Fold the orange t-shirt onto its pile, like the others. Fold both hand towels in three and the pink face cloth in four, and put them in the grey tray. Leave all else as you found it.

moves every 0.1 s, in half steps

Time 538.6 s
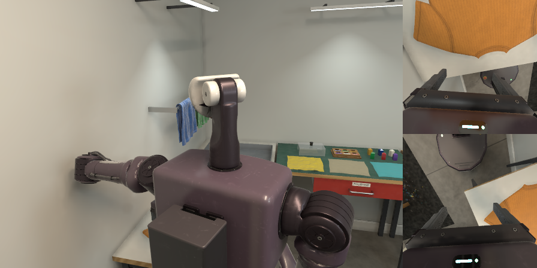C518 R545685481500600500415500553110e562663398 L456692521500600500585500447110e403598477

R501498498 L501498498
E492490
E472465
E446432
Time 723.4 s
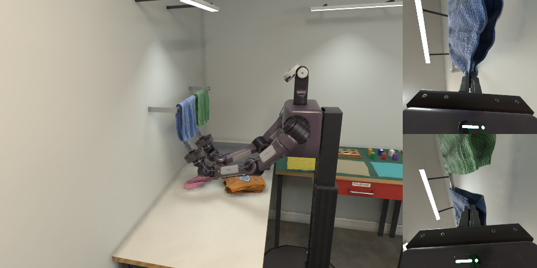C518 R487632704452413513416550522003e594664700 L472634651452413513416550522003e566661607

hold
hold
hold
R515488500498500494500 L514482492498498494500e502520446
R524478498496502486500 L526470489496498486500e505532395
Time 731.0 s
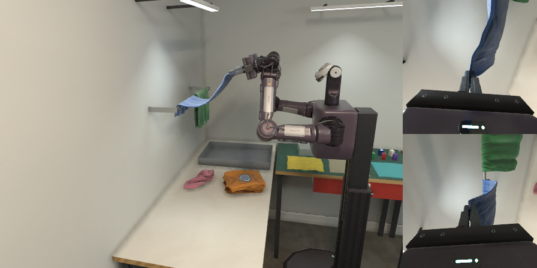C518 R550540689407527525526596493003e615598713 L535540633407527525526596493003e580602584

B459508498
B465507499
B481504499
hold
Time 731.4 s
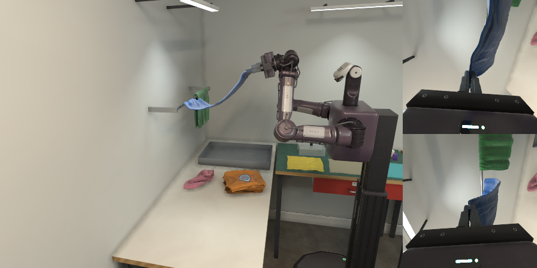C518 R571537680406524525524597494003e629598706 L556537624406525525524597493003e593602578

hold
hold
hold
hold
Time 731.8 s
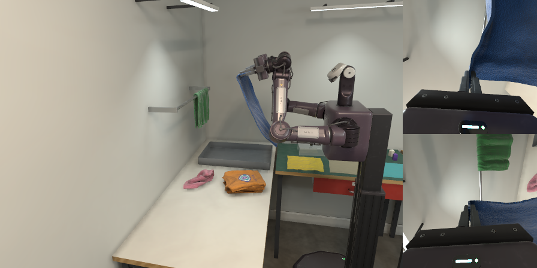C518 R565540682407526525526596493003e628598707 L549540627407527525526596493003e593602578

hold
hold
hold
hold
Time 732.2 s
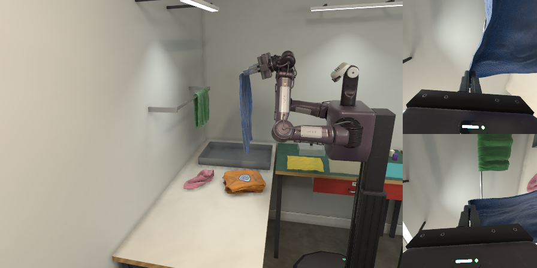C518 R568539682407526525525597493003e628598706 L553539626407526525525597493003e593603578

hold
hold
R510496497
hold
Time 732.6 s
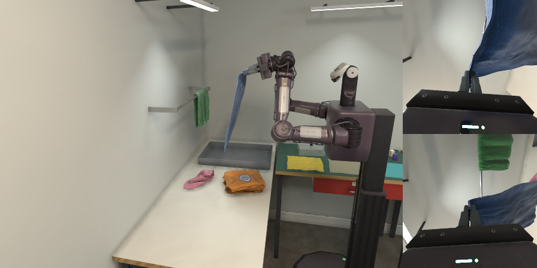C518 R567539681407526525525597494003e628598707 L552539626407526525525597493003e593602578

hold
hold
R503498497
hold
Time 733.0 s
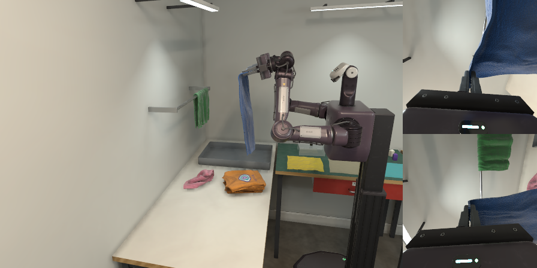C518 R567539682407526525525597493003e628598706 L551539626407526525525597493003e593603578

hold
hold
hold
hold
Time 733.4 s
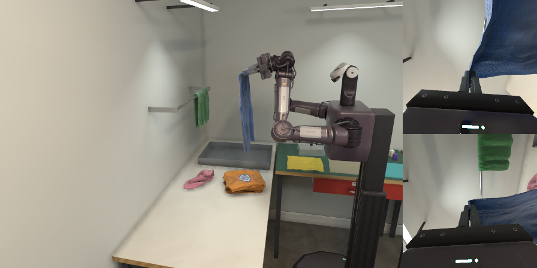C518 R567539682407526525525597493003e628598707 L552539626407526525525597493003e593603578

hold
hold
hold
hold
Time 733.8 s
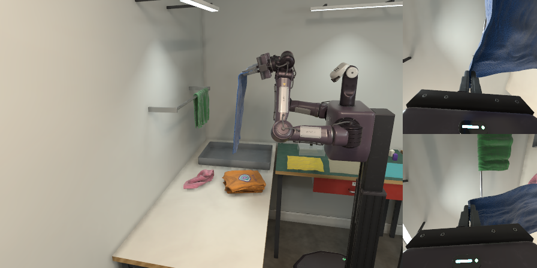C518 R567539682407526525525597493003e628598706 L552539626407526525525597493003e593603578

hold
hold
hold
hold
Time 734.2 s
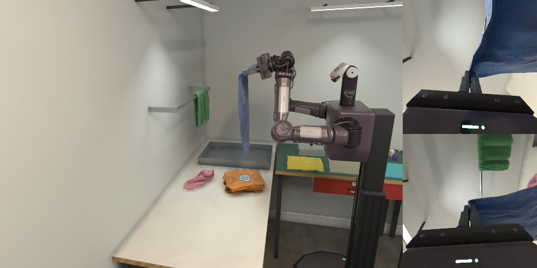C518 R567539682407526525525597493003e628598706 L552539626407526525525597493003e593603578

hold
hold
hold
hold
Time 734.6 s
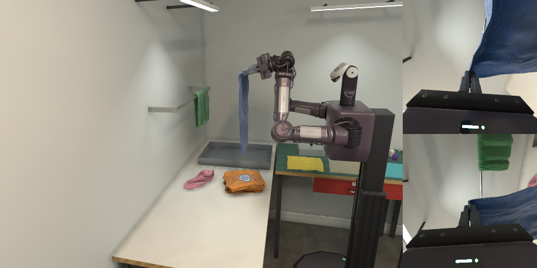C518 R567539682407526525525597493003e628598706 L552539626407526525525597493003e593603578

hold
hold
hold
hold
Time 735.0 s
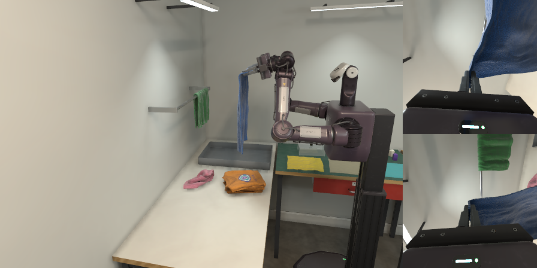C518 R567539682407526525525597493003e628598706 L552539626407526525525597493003e593603578

hold
hold
hold
hold
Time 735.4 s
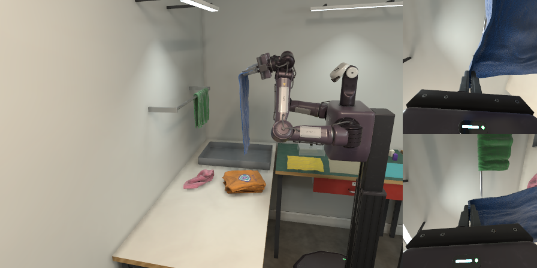C518 R567539682407526525525597493003e628598706 L552539626407526525525597493003e593603578

hold
hold
hold
hold
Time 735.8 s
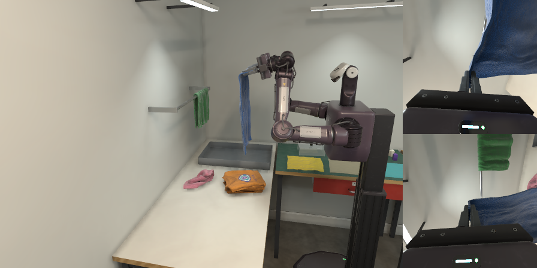C518 R567539682407526525525597493003e628598706 L552539626407526525525597493003e593603578

hold
hold
hold
hold
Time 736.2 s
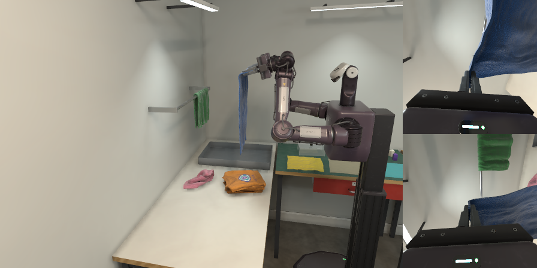C518 R567539682407526525525597493003e628598706 L552539626407526525525597493003e593603578

hold
hold
B501502500
B505507500
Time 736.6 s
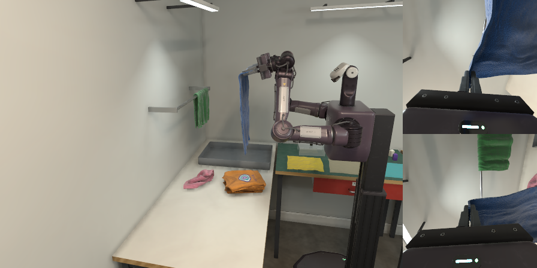C518 R567539682407526525525597493003e628598706 L552539626407526525525597493003e593603578

B510514500
B516521500
B521528500
B526534500
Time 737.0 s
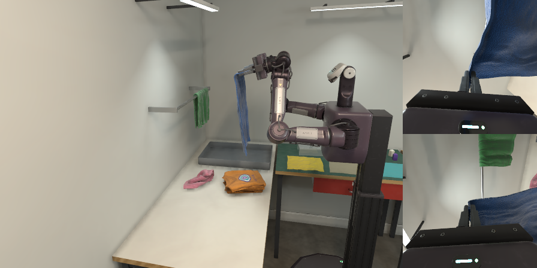C518 R561539677407526525525597493003e619599699 L546539622407526525525597492003e584603571

B530539500
B534544500
B537548500
B539550500
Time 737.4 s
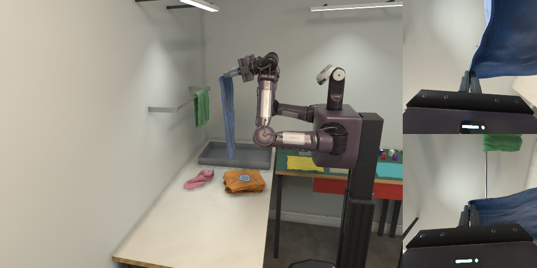C518 R539539661407526525525597493003e600599685 L524539605407526525525597493003e565603557

B540552500
B540554500
B541554499
B541553500
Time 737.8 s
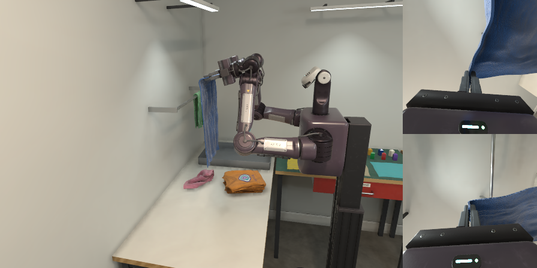C518 R515539642407526526525597493003e577598667 L500539586407526525525597493003e541603539

B539551500
B536548500
B534545500
B531540500
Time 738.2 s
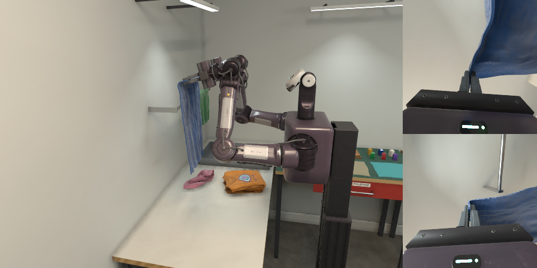C518 R493539625407526526525597494003e555598650 L478539569407526525525597493003e519602522

B526535500
B521529500
B517522500
B512515500
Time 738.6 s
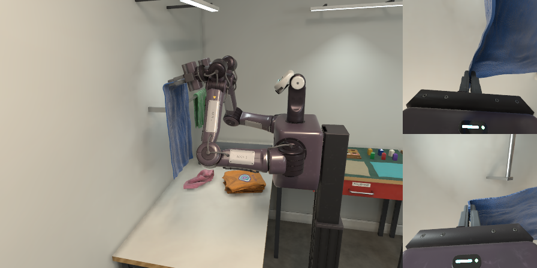C518 R480539614407526526525597494003e542598640 L465539559407526525525597493003e506602511

B507509500
hold
hold
hold
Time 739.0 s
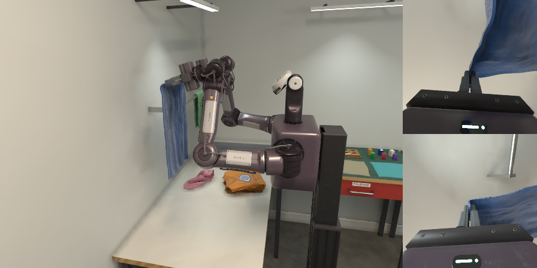C518 R478539613407526526525597493003e540598638 L463539558407526525525597493003e504602510

hold
hold
hold
hold
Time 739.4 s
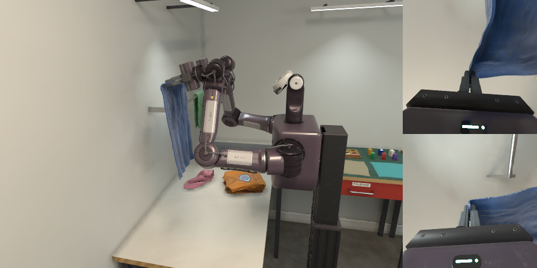C518 R478539614407526526525597493003e539599638 L463539558407526525525597493003e504603510

hold
hold
hold
hold
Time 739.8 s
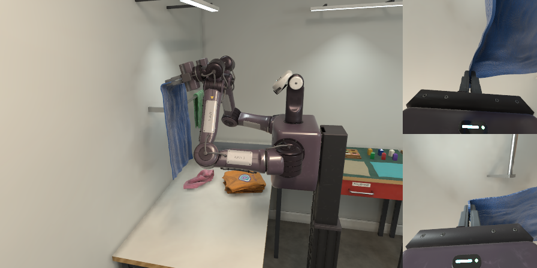C518 R478539614407526526525597493003e539598638 L463539558407526525525597493003e504603510

hold
hold
hold
hold
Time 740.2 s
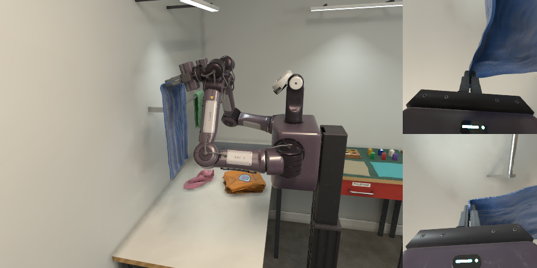C518 R478539614407526526525597493003e539598638 L463539558407526525525597493003e504603510

hold
hold
hold
hold
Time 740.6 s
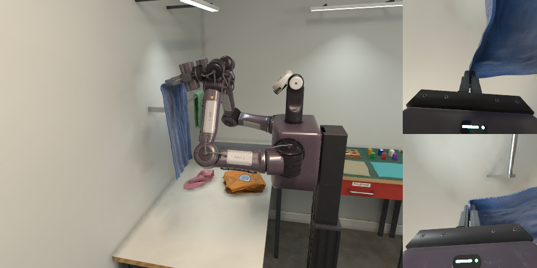C518 R478539614407526526525597493003e539598638 L463539558407526525525597493003e504603510

hold
hold
hold
hold
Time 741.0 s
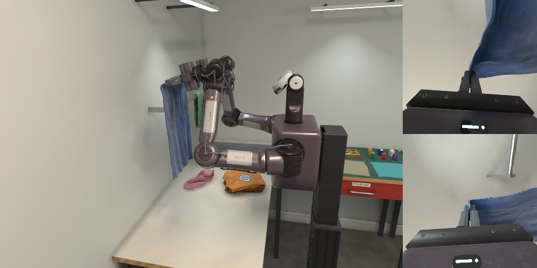C518 R478539614407526526525597493003e539598638 L463539558407526525525597493003e504603510

hold
hold
hold
hold
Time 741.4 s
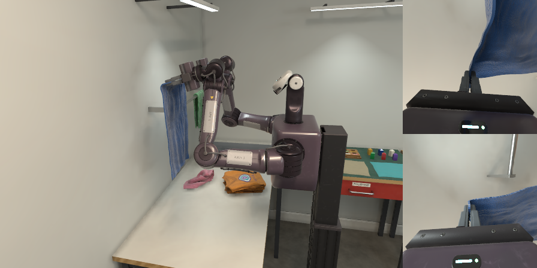C518 R478539614407526526525597493003e539598638 L463539558407526525525597493003e504603510

hold
hold
hold
hold
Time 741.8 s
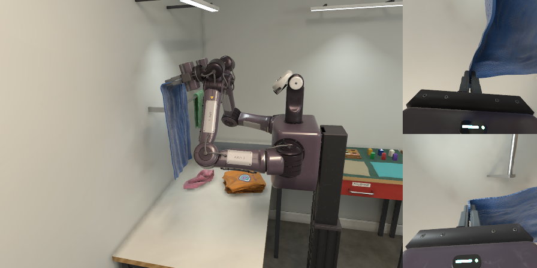C518 R478539614407526526525597493003e539598638 L463539558407526525525597493003e504603510

hold
hold
hold
hold
